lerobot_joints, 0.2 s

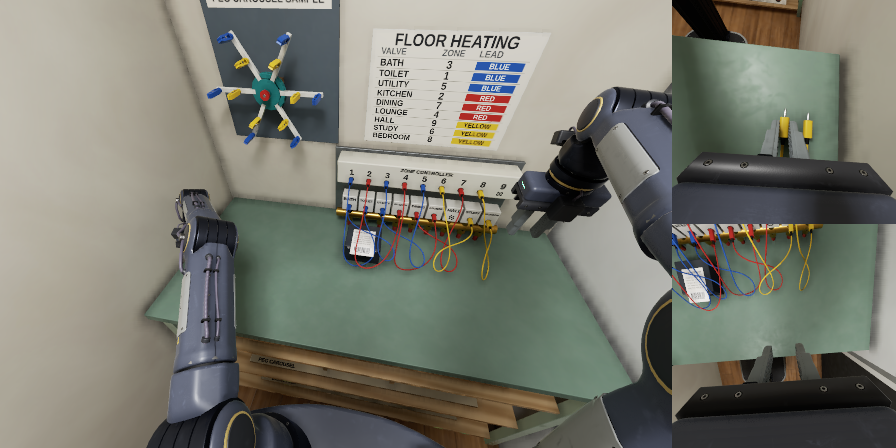R joints -59 22 -75 76 4 84 -14, 466 -279 364, 15 0 -99, 0 -100 0, 32. L joints 18 69 -54 36 15 96 139, 468 540 38, -50 -1 -87, -2 100 0, 12. Torso joints 510. Base. Camera 55 16 709, 72 13 -69, 18 -98 0
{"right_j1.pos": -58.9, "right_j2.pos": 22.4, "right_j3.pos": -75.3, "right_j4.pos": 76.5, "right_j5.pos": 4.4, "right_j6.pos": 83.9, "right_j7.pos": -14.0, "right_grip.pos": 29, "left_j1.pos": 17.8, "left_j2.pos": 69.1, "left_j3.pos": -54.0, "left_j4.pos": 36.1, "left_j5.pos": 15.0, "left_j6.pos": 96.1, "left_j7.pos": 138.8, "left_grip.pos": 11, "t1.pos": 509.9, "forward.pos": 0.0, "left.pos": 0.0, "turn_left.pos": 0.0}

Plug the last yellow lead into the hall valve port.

{"right_j1.pos": -58.9, "right_j2.pos": 22.4, "right_j3.pos": -75.3, "right_j4.pos": 76.5, "right_j5.pos": 4.4, "right_j6.pos": 83.8, "right_j7.pos": -14.0, "right_grip.pos": 29, "left_j1.pos": 13.2, "left_j2.pos": 64.2, "left_j3.pos": -55.5, "left_j4.pos": 39.2, "left_j5.pos": 11.3, "left_j6.pos": 98.0, "left_j7.pos": 134.1, "left_grip.pos": 0, "t1.pos": 510.0, "forward.pos": -0.1, "left.pos": 0.0, "turn_left.pos": 0.0}
